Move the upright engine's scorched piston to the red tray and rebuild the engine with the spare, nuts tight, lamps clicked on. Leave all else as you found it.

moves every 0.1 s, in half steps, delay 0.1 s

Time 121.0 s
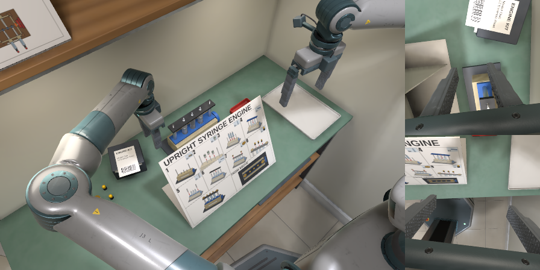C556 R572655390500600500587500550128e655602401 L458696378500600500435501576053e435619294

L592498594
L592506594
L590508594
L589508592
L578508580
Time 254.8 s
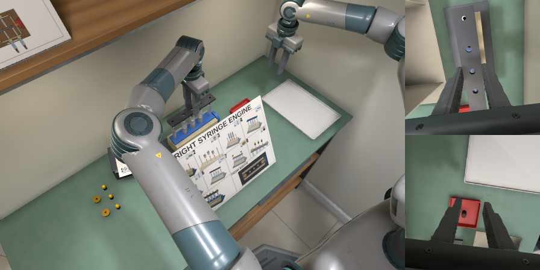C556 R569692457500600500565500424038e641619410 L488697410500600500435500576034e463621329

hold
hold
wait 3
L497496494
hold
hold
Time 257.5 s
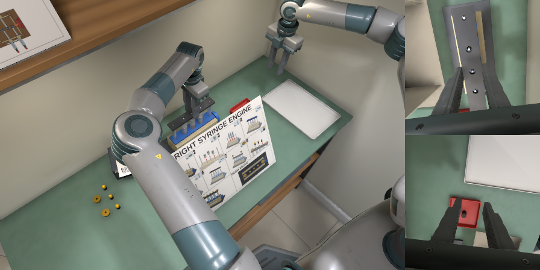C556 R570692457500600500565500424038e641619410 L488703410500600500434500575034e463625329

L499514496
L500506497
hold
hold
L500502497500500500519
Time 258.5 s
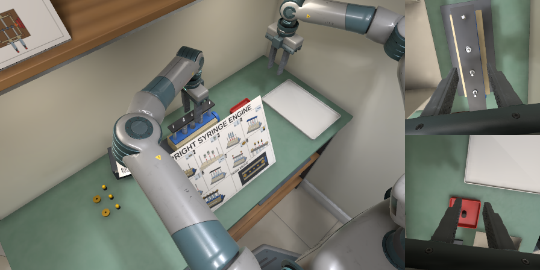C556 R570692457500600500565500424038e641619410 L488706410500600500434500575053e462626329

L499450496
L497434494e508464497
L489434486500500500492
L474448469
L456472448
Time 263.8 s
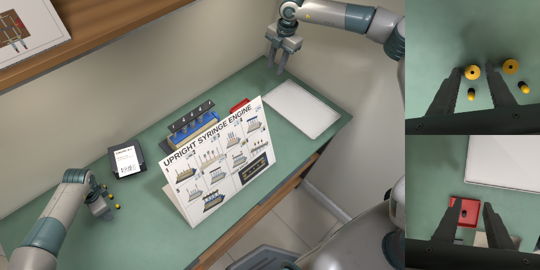C556 R569692457500600500565500424038e641619410 L412743328500600500435500576045e420643249

L501498499500500500461
hold
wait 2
L501482499
Re493504501 L503464500500498500500e500482503
L510440507500494500500
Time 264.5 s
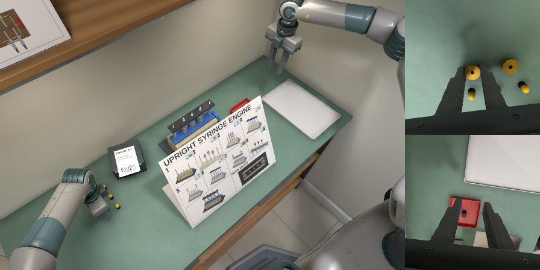C556 R569692457500600500565500424038e641619410 L412741328500600500435500576027e420642249

L518422515500486500500
L533418530500476500500
L543420539500466500500
L550424546500460500500
L553422549500458500500
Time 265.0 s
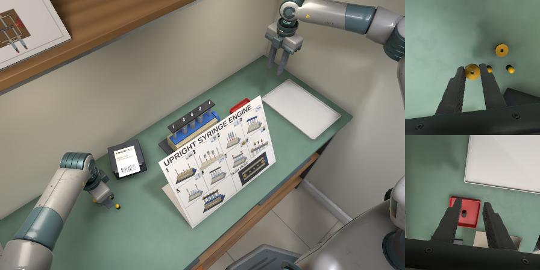C556 R569692457500600500565500424038e641619410 L418726334500600500424500564027e421636250

L554422551500456500500e509460554
L554422551499456499500
L554422551499456499500
L554422551500456500500
L555426552500456500500
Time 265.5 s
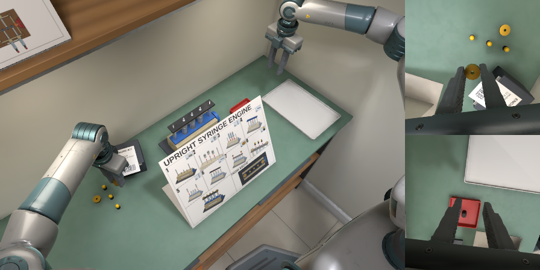C556 R569692457500600500565500424038e641619410 L429709345500600500407500536027e422628260

L557430553500456500500
L557436556500456500500
L557444559500456500500e526462571
L558452563500458500500e530462575
L560458568500458500500
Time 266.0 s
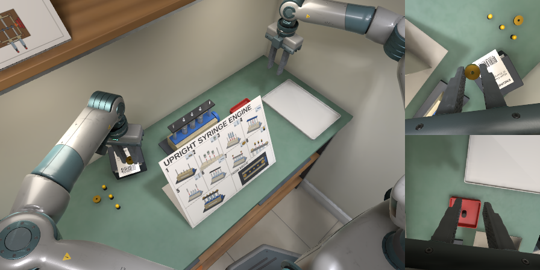C556 R569692457500600500565500424038e641619410 L442695359500600500400500499027e428618275

L564468572501458501500
L565474576501456501500
L565482579503456500500
L565486579501456499500
L565488579501456499500
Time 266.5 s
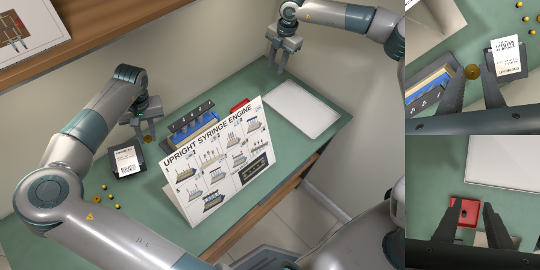C556 R569692457500600500565500424038e641619410 L456690376500600500406500467027e436613293

L565488579501456501500e558490592
L564488578501458501500e563488587
L560488573501460501500
L548490559503468500500
L536492541503476500500
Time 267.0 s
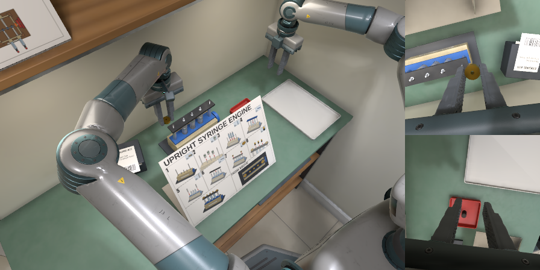C556 R570692457500600500565500424038e641619410 L468688392500600500419500441027e446611308

L518496521
hold
hold
L500498497500500500500
hold
hold
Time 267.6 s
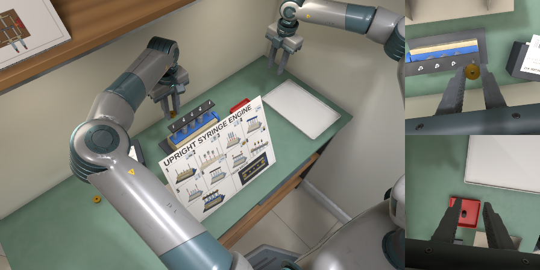C556 R569692457500600500565500424038e641619410 L472687396500600501424500435027e451610313

hold
hold
hold
L497498494
hold
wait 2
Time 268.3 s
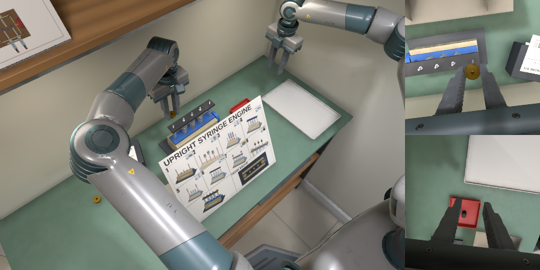C556 R570692457500600500565500424038e641619410 L471687396500600500424500435027e451611313

hold
L499508499
L499522499
L497542497
L499556496
L499554496
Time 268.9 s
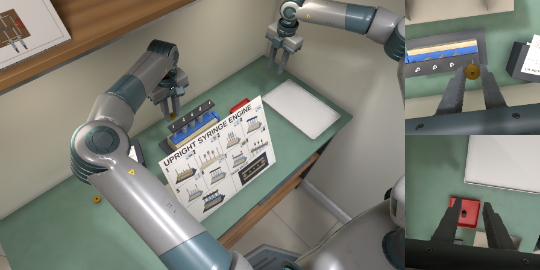C556 R570692457500600500565500424038e641619410 L471691396500600500424500435027e450612313

L500542497
L500528497
L500516497
L500512497
L500510497
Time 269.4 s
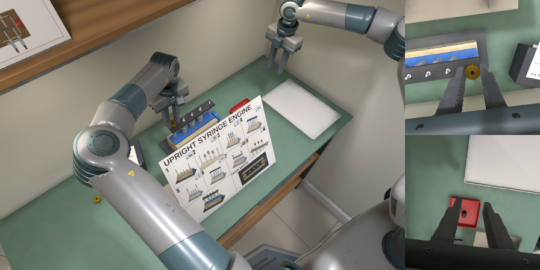C556 R569692457500600500565500424038e641619410 L471700396500600500424500435027e449617314

L500508497
hold
hold
hold
L500504497
L500510497500506500500
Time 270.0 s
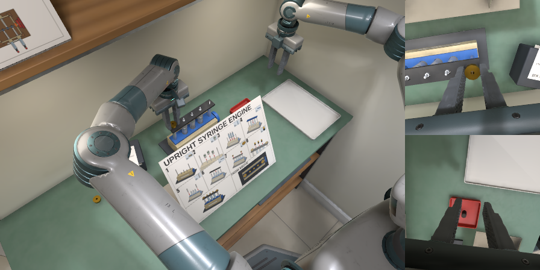C556 R570692457500600500565500424038e641619410 L471702396500600500424500435027e449618314

L500510497500544500500
L500504497500586500500
L500502497500616500500e497520503
L499502496500626500500
L499502496500630500500
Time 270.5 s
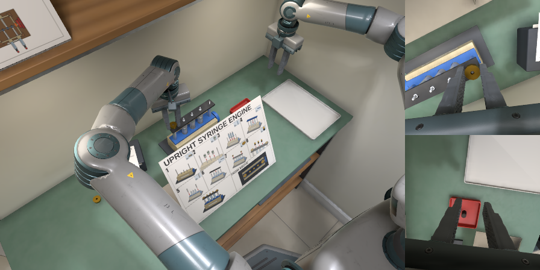C556 R570692457500600500565500424038e641619410 L471703396500600500404500470027e448621314

L499502496500632500500
L499500496500632500500
L499500496500632500500e500518506
L499500496500632500500
L497500497500630500500
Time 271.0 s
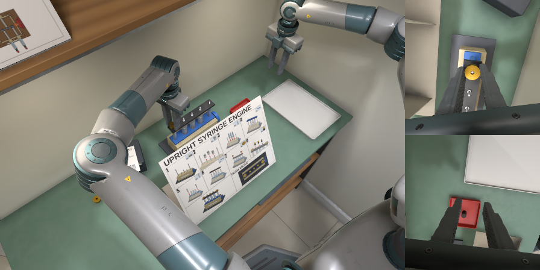C556 R570692457500600500565500424038e641619410 L471703396500600500429500571027e447625314

L497500497500630500500
L497500497500630500500
L497500497500632500500e501514504
L497500497500632500500
L497500497500632500500
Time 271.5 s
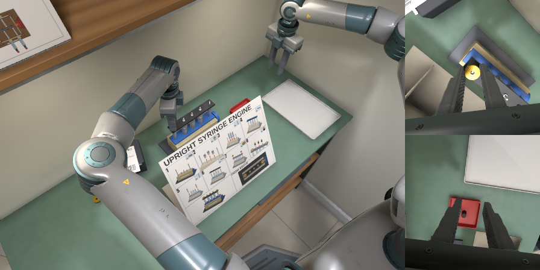C556 R570692457500600500565500424038e641619410 L471703396500600500510500599027e446627314

L497500497501630501500
L496500499501630501500
L496500499501632501500
L497500500500632500500e504510507
L497500500501624501500
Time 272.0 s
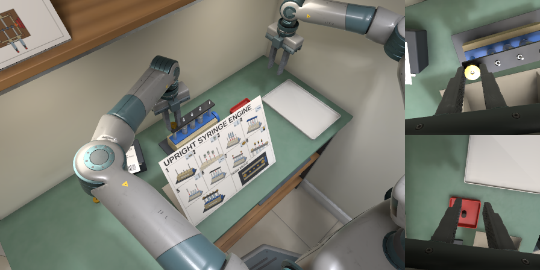C556 R570692457500600500565500424038e641619410 L471703396500600500593500537027e446630314

L499500499501586501500
L499500499501546501500
hold
hold
hold
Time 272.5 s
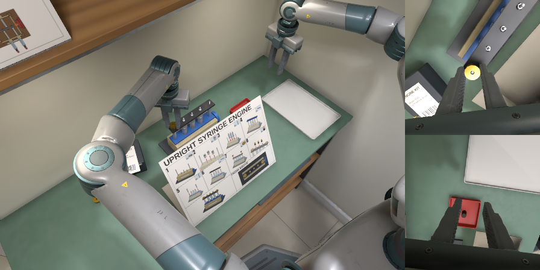C556 R569692457500600500565500424038e641619410 L471703396500600500599500489027e446631314

L499500499500500500510
L499500499500500500509
hold
hold
L500498497501492501500
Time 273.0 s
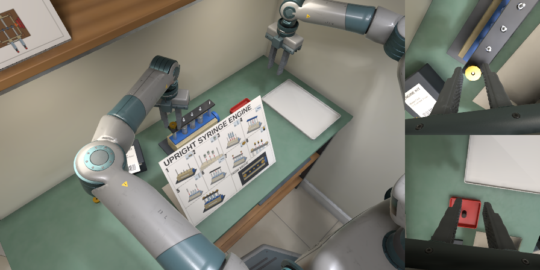C556 R569692457500600500565500424038e641619410 L471703396500600499599500489036e446631314

L500498497501454501500
L500498497500410500500
L500498497500380500500
L500498497500368500500
L500498497500366500500e506488503
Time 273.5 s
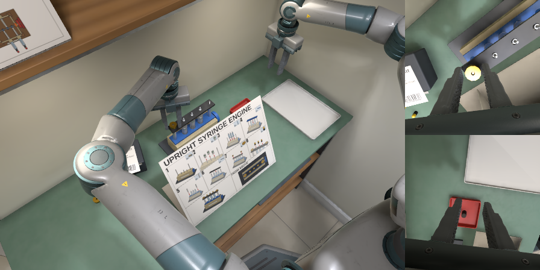C556 R570692457500600500565500424038e641619410 L471703396500600500591500541036e446630314

L500498497500364500500
L501496499501364501500
L501498499500364500500
L501498499503364500500
L500498497501364499500
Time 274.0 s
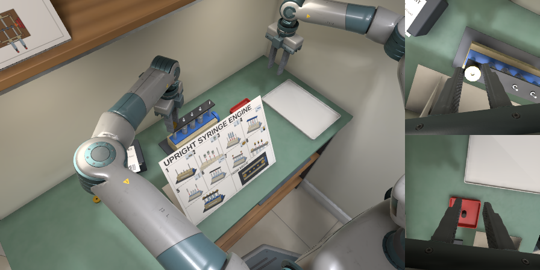C556 R570692457500600500565500424038e641619410 L471703396500600500522501598036e447627314

L500498497500366500500e507488504
L500498497500366500500
L500498497500366500500
L500498497500364500500
L500496497501364501500e509486506
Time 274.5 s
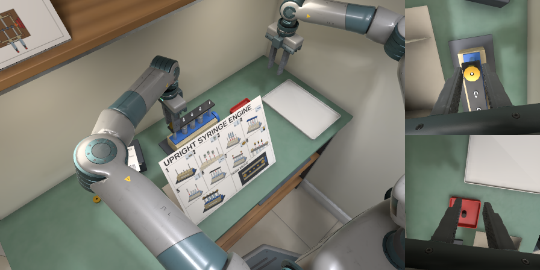C556 R570692457500600500565500424038e641619410 L471703396500600500421500562036e447624314

L500498497501364501500
L501498496501364501500
L500498497500364500500
L500496497500366500500e511486508
L499498499500366500500
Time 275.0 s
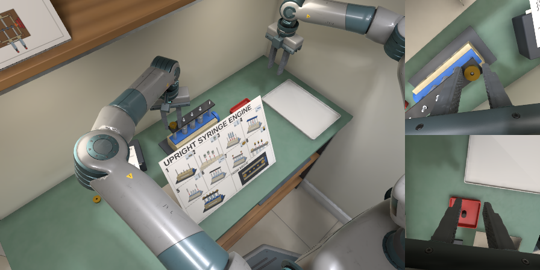C556 R570692457500600500565500424038e641619410 L471703396500600500404500474036e448621314

L500498497500366500500
L500498497501364501500e513480507
L500498497501364501500
L500498497501364501500
L500498497500364500500
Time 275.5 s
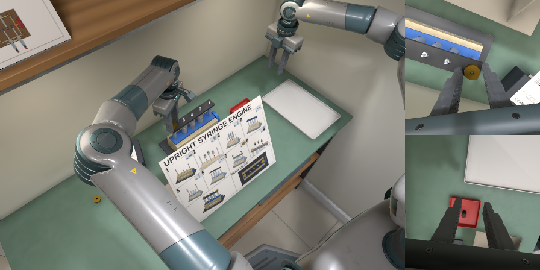C556 R569692457500600500565500424038e641619410 L471703396500600500472500404036e450616315

L501498499500364500500
L500498497500366500500e518478510
L500498497500372500500
L500496497500410500500
hold
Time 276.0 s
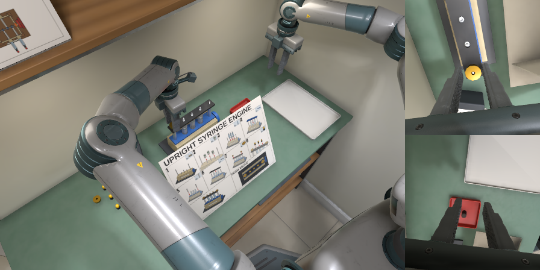C556 R570692457500600500565500424038e641619410 L471703396500600500573500432036e454610316

L500498497
L500500497500498500465
hold
hold
L497498497
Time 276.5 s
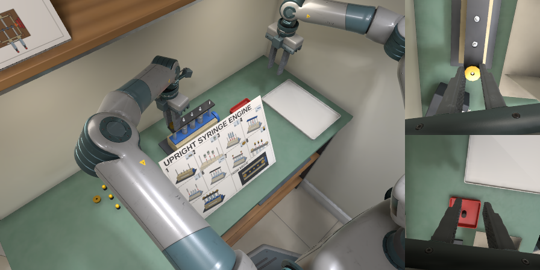C556 R570692457500600500565500424038e641619410 L471703396500600499581500441025e454610316

L497498497501508501500
L497498497501546501500
L497498497500588500500
L497498497501620499500
L497498497501632499500
